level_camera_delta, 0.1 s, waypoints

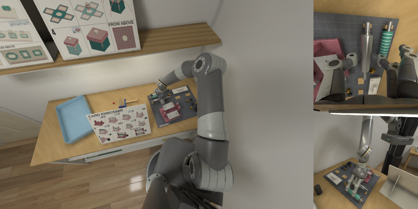R 35 908 573, -3 99 13, -31 -13 94, 22, tips 0 -24 175, 30 100 174, 0 22 177, -30 100 174. Base. Head 20 61. Camera 976, 0 87 49, 100 0 0

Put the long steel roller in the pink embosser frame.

R530400490500500502485t500528487i500499501m500456476r500496502 B500500500 E499500
